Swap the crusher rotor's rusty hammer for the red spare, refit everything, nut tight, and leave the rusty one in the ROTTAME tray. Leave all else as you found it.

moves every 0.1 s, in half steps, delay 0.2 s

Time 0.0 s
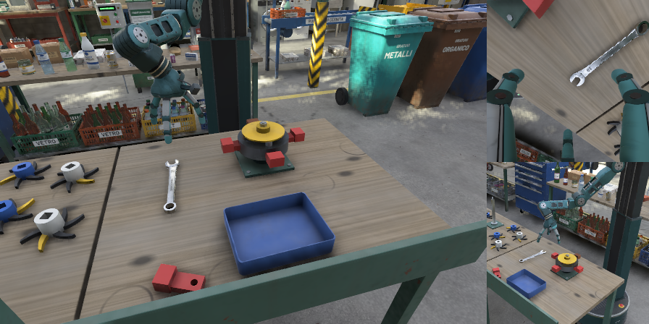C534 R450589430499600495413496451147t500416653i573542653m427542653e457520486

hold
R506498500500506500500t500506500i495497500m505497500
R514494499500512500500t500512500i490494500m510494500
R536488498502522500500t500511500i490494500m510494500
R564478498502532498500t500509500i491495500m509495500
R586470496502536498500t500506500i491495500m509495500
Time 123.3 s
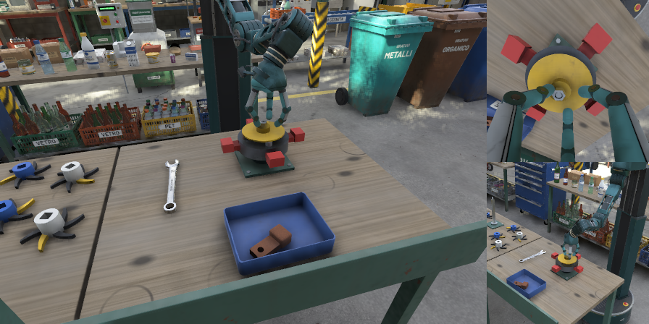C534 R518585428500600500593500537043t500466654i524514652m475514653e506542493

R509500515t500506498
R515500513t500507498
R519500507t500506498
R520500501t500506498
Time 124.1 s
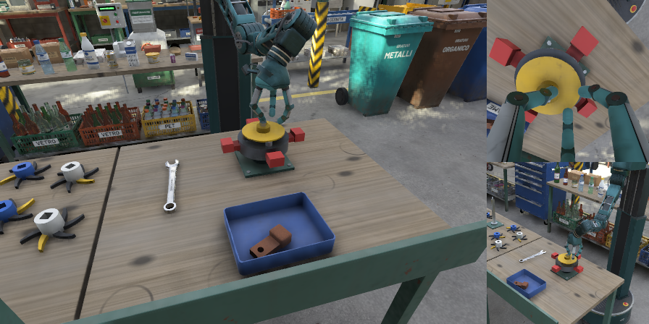C534 R521585433500600500593500537038t500474652i524514652m475514653e508544496

R507500481t500497501
R503500482t500496501
R497500484t500495502
R493500486t500495502
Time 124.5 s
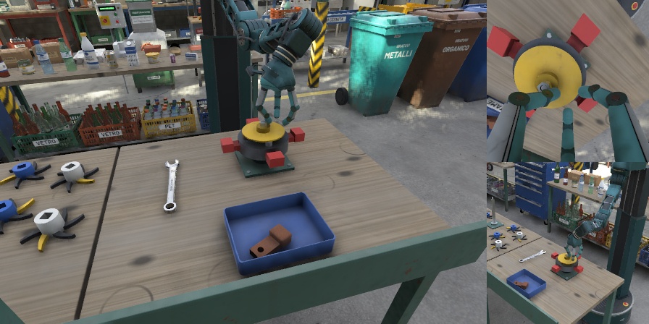C534 R524585430500600500593500538036t500477651i524514652m475514653e510540493

R489500485t500493502
R485500487t500492502
R479500493t500491503
R478500500t500491503
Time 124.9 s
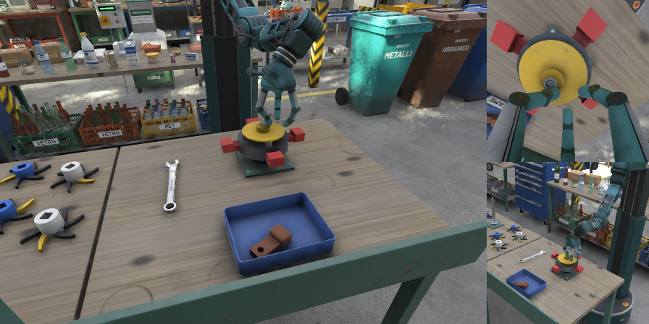C534 R524585427500600500593500538036t500477651i524514652m475514653e510538491

R478502507
R483502513t500493502
R489502515t500498500
R491500513
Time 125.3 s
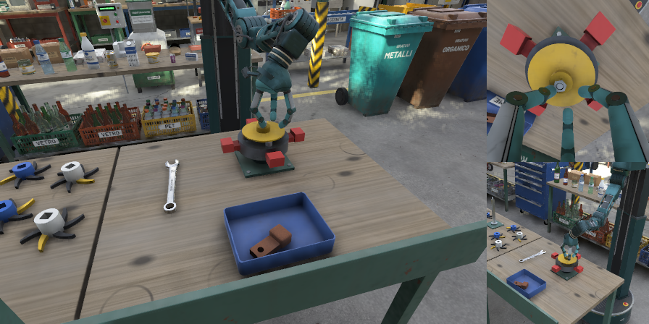C534 R520585425500600500593500538042t500468654i524514652m475514653e508539491

R484500503t500503499
R476500494t500504499
R479500491t500505499
R488500495
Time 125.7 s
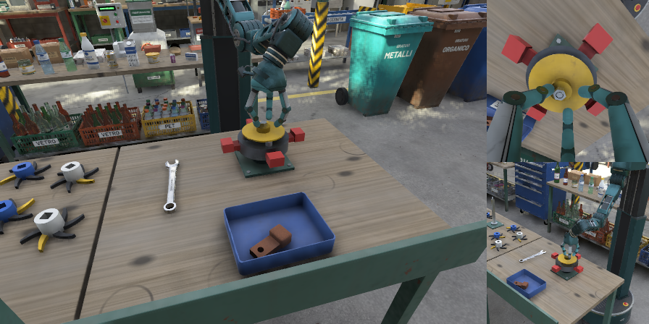C534 R517585427500600500593500538043t500466654i524514652m475514653e506541493

hold
R500500500
hold
hold
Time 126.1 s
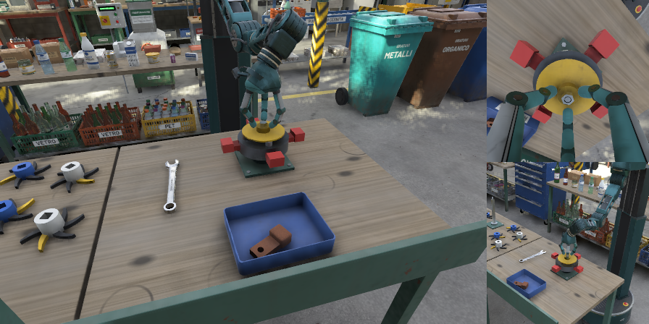C534 R514585426500600500593500537040t500471653i524514652m475514653e504542492

R515500511
R526500522
R522500523
R511500517
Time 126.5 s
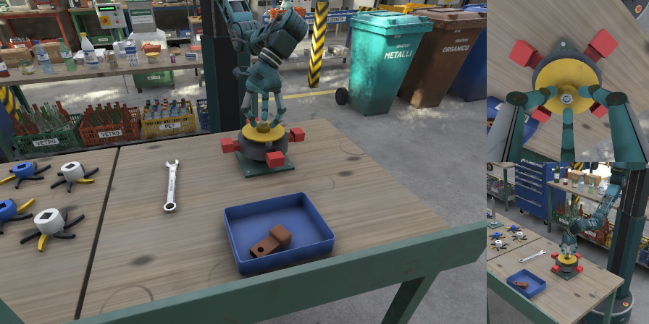C534 R515585427500600500593500538040t500471653i524514652m475514653e505542493

R511500515t500504499
R513500513t500506498
R517500509t500507498
R520500503t500508498
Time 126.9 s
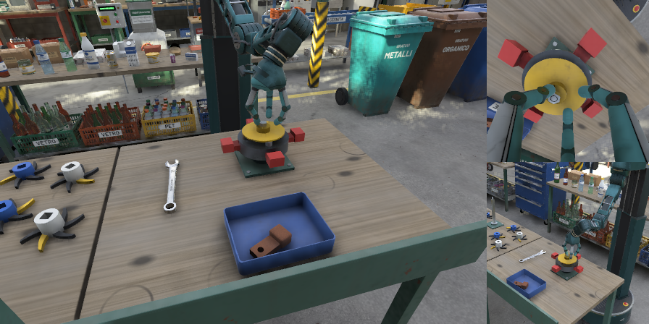C534 R518585431500600500593500537042t500467654i524514652m475514653e506544495

R522500496t500508498
R521498491t500507498
R517498483
R511500481
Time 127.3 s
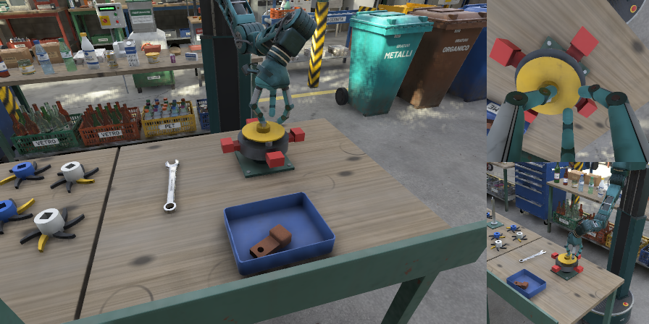C534 R521585433500600500593500537039t500473652i524514652m475514653e508544496

R505502486t500497501
R501500486t500496501
R497498486t500495501
R495500484t500494502
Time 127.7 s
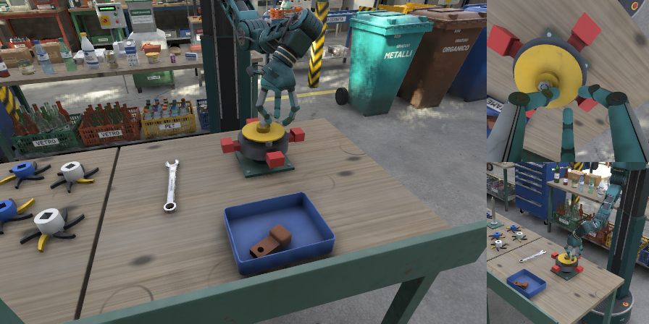C534 R524585430500600500593500538036t500476651i524514652m475514653e510540493

R489502485t500493502
R483500485t500492503
R479500493t500492503
R480500501t500492502
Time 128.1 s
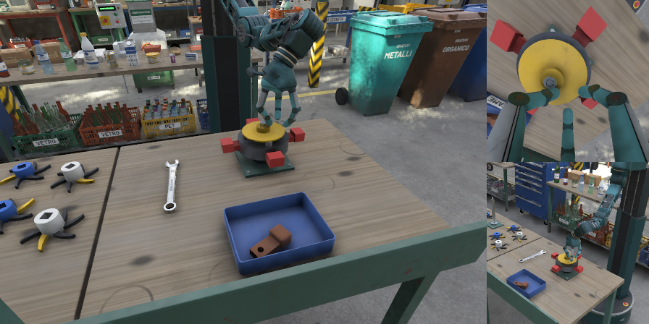C534 R524585427500600500593500538037t500476651i524514652m475514653e510537491

R480502507
R483502511
R487502515
R491500515t500501500
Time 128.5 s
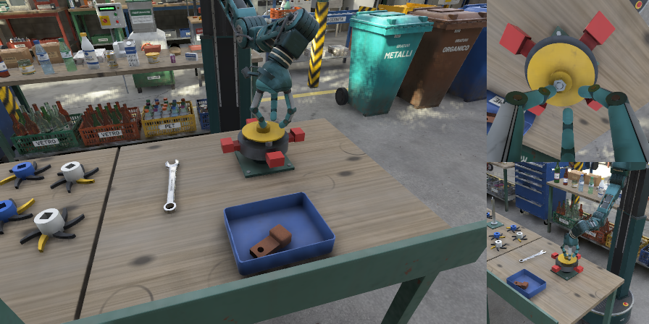C534 R520585425500600499593500538042t500468653i524514652m475514653e508538491

R495500514t500503499
R497500514t500505499
R501500516t500506499
R503500516t500506499
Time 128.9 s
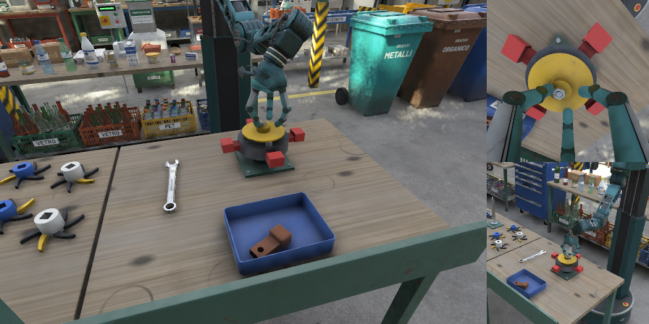C534 R518585428500600500593500538044t500465654i524514652m475514653e506542493

R509500513t500507498
R513500511t500507498
R517500507t500508498
R520500503t500508498
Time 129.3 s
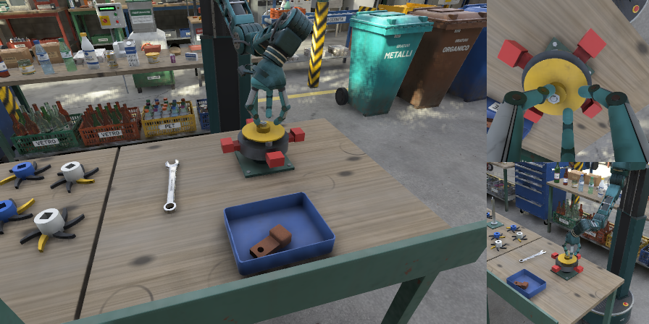C534 R518585431500600500593500537042t500468654i524514652m475514653e506544495

R522498496
R521498489t500505498
R515500485
R511500481t500500499
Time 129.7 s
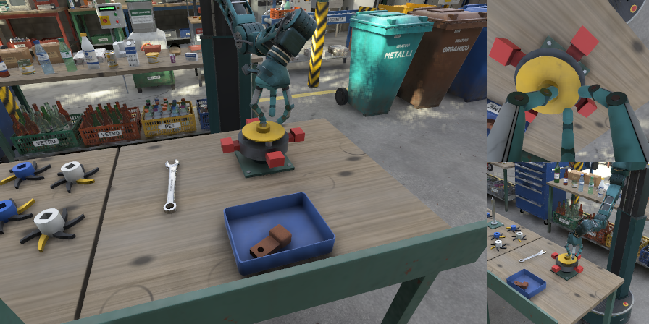C534 R521585433500600500593500537037t500475652i524514652m475514653e508544496

R505500484t500496501
R503498484
R499498484t500495502
R495500484t500495502
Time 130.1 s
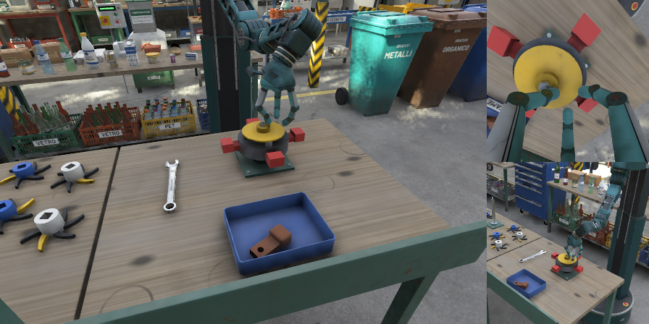C534 R524585430500600500593500538036t500476651i524514652m475514653e510540493

R489502485t500493503
R485504487
R482502495t500493502
R480502501t500493502
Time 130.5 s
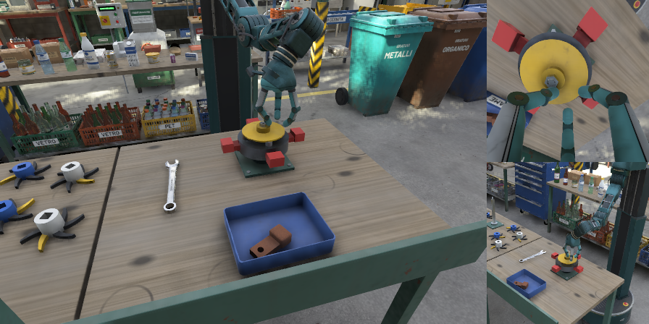C534 R523585426500600500593500538037t500475651i524514652m475514653e510537491

R478502507t500492502
R481504513t500493502
R487502515t500497501
R491502515t500501500
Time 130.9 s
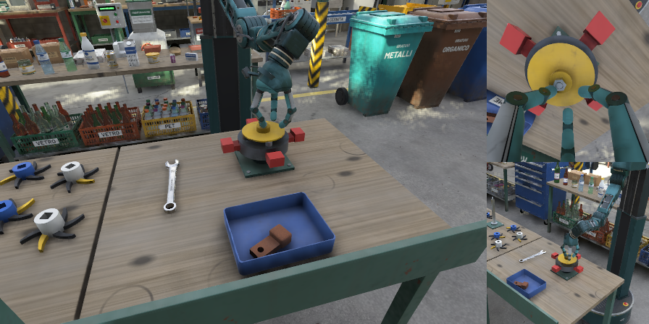C534 R520585425500600499593500538041t500469653i524514652m475514653e508538491

R484500503
R476500494t500504499
R479500491t500504499
R488500495
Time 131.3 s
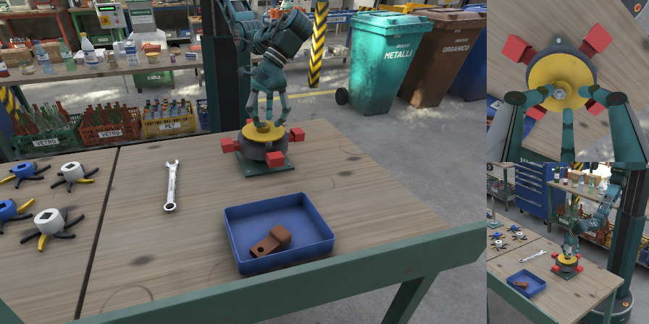C534 R517585427500600500593500538042t500467654i524514652m475514653e506541493

Rt500502499
R500500500
hold
hold
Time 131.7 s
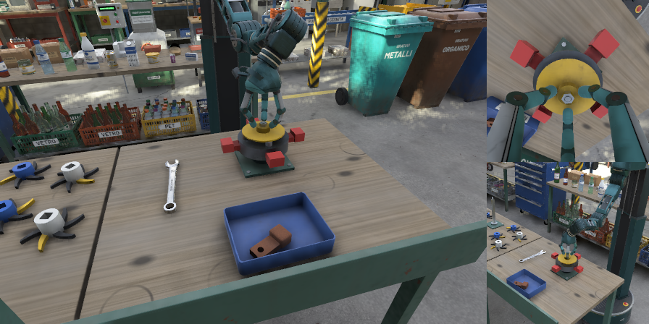C534 R514585426500600500593500537040t500471653i524514652m475514653e504541492

hold
Rt500492503i507504503m493504502
Rt500475505i523513505m477513505
Rt500455502i537522502m462522502
